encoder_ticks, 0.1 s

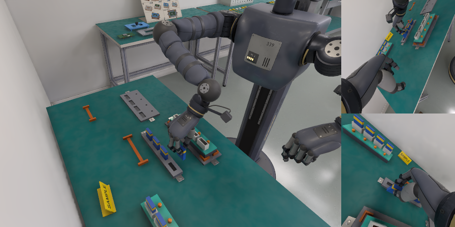R joints 94 10 -106 92 55 -77 98, 574 29 90, 1 0 -100, 99 -14 1, 5, tips 15 36 124, 24 56 125, 6 57 125, -10 40 60, -21 39 54. L joints 48 93 -42 126 100 -58 -9, 410 317 182, -1 1 -100, -74 67 2, 27, tips 15 -18 124, 15 -76 125, 7 -43 74, -10 -40 66, -21 -39 59. Torso joints 646. Base. Camera 919 356 646, -51 -57 -64, -75 66 1
3119,2161,843,3090,2677,1171,3166,5,15,36,124,24,56,125,6,57,125,-10,40,60,-21,39,54,2594,3102,1566,3485,3187,1391,1943,27,15,-18,124,15,-76,125,7,-43,74,-10,-40,66,-21,-39,59,646,0,0,2048

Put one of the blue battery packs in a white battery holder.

3140,2165,856,3202,2676,1099,3245,0,18,60,114,21,42,120,5,45,119,-10,40,58,-21,40,53,2592,3102,1564,3485,3185,1394,1943,27,15,-18,124,15,-76,125,7,-43,74,-10,-40,66,-22,-39,60,648,0,0,2048
